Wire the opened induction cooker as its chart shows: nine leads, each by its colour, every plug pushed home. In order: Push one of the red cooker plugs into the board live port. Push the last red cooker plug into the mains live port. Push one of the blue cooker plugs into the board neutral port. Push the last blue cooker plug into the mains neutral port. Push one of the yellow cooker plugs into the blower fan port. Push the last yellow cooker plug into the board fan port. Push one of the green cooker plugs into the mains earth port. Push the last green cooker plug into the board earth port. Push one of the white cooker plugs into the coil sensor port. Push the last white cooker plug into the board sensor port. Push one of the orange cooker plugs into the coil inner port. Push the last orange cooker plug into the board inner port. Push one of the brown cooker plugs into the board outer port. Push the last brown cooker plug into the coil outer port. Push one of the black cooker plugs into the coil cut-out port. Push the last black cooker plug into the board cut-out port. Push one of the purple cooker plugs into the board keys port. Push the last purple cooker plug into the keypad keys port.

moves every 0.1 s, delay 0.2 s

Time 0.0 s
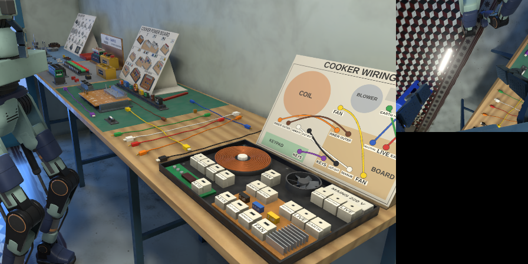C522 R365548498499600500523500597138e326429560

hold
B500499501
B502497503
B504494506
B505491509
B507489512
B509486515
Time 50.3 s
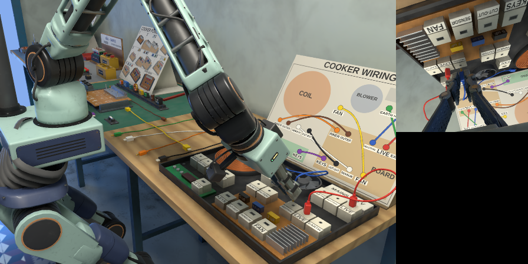C522 R544593405553576537444499583011e463484433

hold
hold
hold
hold
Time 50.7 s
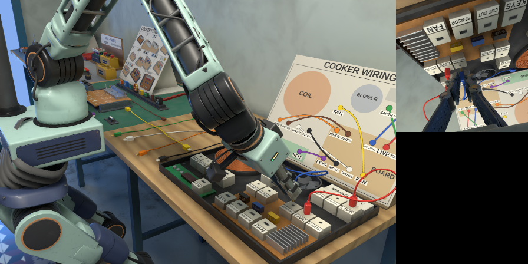C522 R544593405553576537444499583011e463484433

hold
hold
hold
hold
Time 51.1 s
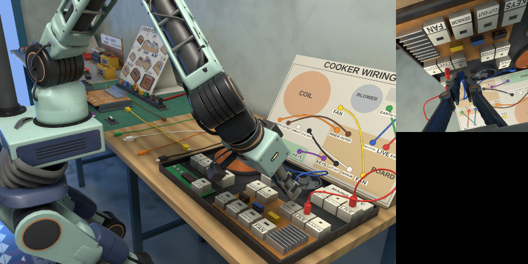C522 R544593405553576537444499583011e463484433

hold
hold
hold
hold
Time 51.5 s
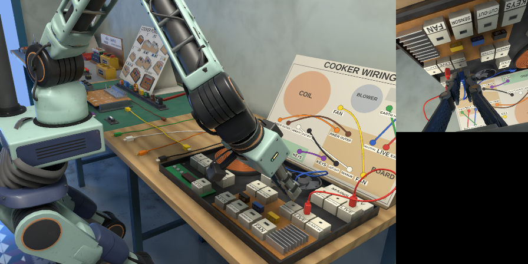C522 R544593405553576537444499583011e463484433

hold
hold
hold
hold
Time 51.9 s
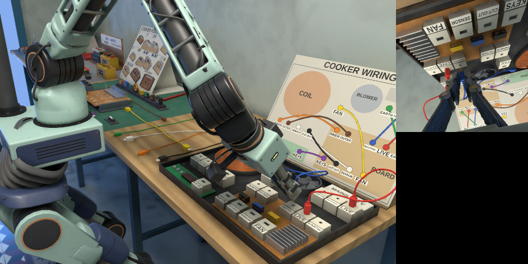C522 R544593405553576537444499583011e463484433

hold
hold
hold
hold
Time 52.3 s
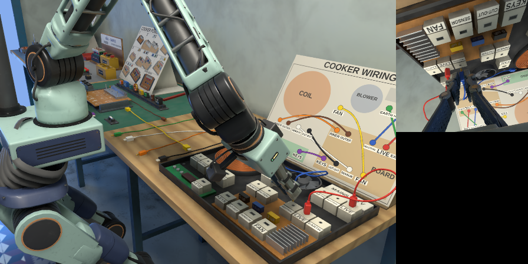C522 R544593405553576537444499583011e463484433

hold
hold
hold
hold
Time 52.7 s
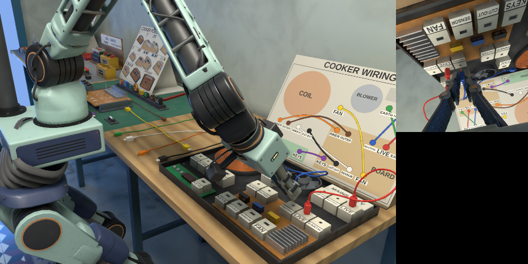C522 R544593405553576537444499583011e463484433

hold
hold
R501489502
R501478505500500501500
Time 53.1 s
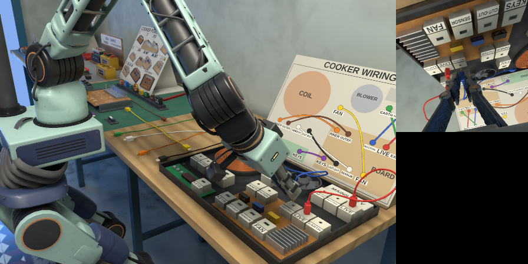C522 R544593405553576537444499583011e463484433

R501468511498499502500
R503463517497498504500
R504459525497497506500
R506457531496496507500
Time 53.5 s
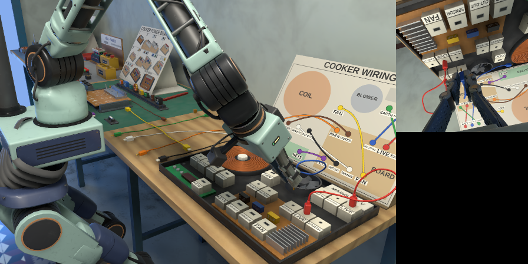C522 R544582408552578536444499583011e460477440

R507458535495495508500
R506459537494495508500
R506460538494495508500
R506460539494495508500
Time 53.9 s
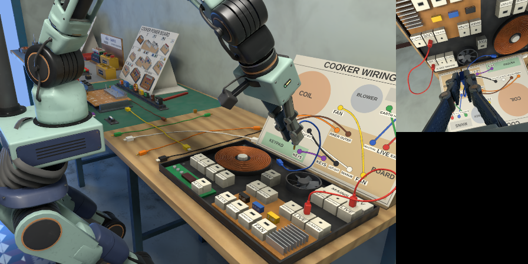C522 R547564422541585532439499579011e456469454

R505460538494495508500
R502459538494494508500
R499458536494493507500
R496457534494493507500
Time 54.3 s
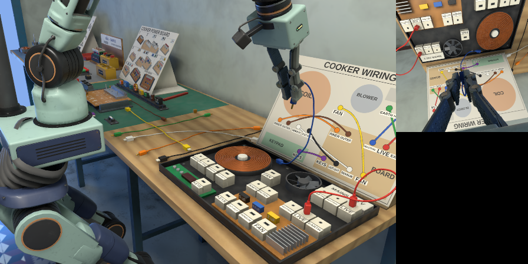C522 R549546438528592526434500575011e453465464

R488456531495492506500
R480458527496491505500
R467467522497492504500
R457478519497493503500
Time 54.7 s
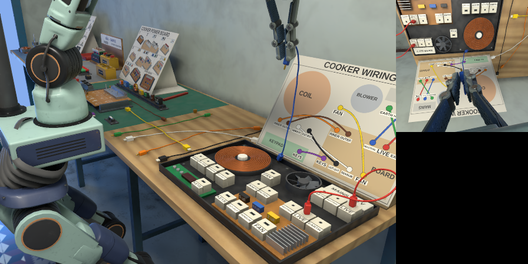C522 R545527452517597519426500567011e450463470

R452490515498495502500
R453497512
R461502509
R469504506500499501500
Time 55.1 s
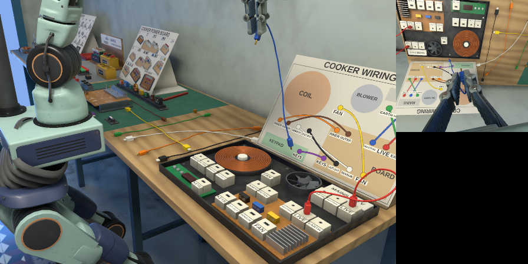C522 R527519460513598516420500560011e431455472

R479504504
R487503503
R494502501
R498501500
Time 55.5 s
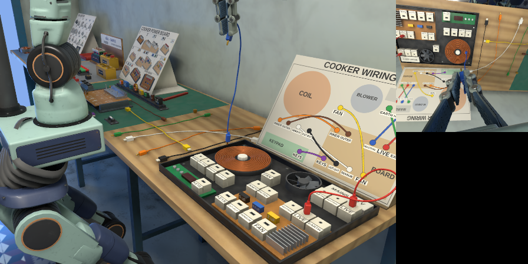C522 R515520462512598516420500560011e420453472

hold
hold
hold
hold
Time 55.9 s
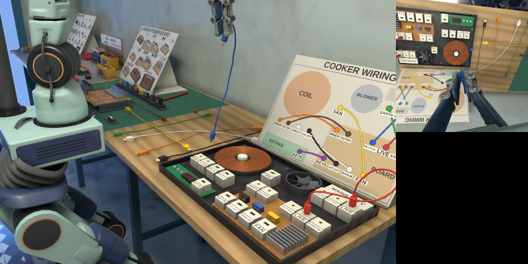C522 R514520462512598516420500560011e420453472

hold
hold
hold
hold
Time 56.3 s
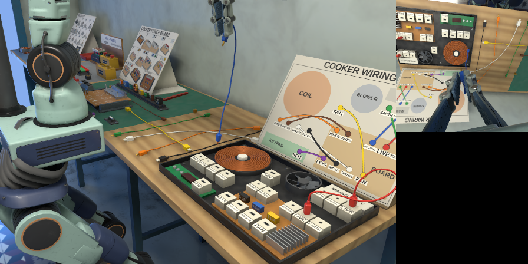C522 R514520462512598516420500560011e420453472

hold
hold
hold
hold
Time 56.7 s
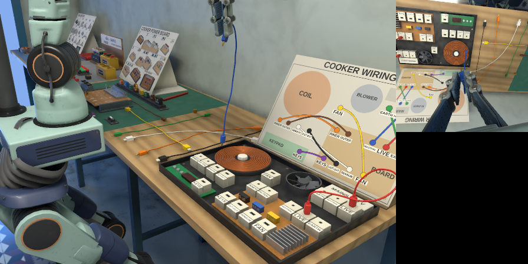C522 R514520462512598516420500560011e420453472

hold
hold
hold
hold
